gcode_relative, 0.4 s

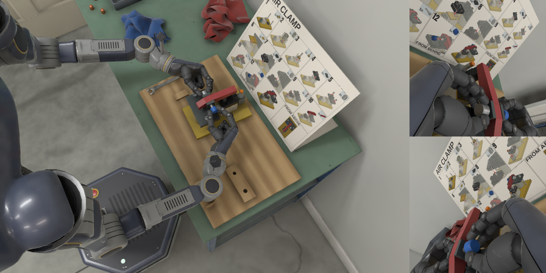R 496 -27 128, 8 100 0, 99 -8 -7, 11, tips 15 31 124, 24 58 126, 6 57 125, -10 43 56, -22 41 51. L 498 52 132, -6 -99 -9, -97 4 25, 11, tips 13 -33 124, 24 -57 125, 7 -60 125, -10 -43 56, -22 -42 51. Base. Camera 267 -411 1049, 16 33 -93, 88 -48 -2

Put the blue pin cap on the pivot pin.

T1 G91 G1 X0.2 Y1.8 Z0.1 A0.0 B0.0 C0.0 S0.0
T2 G91 G1 X0.0 Y0.0 Z0.0 A0.0 B0.0 C0.0 S0.0
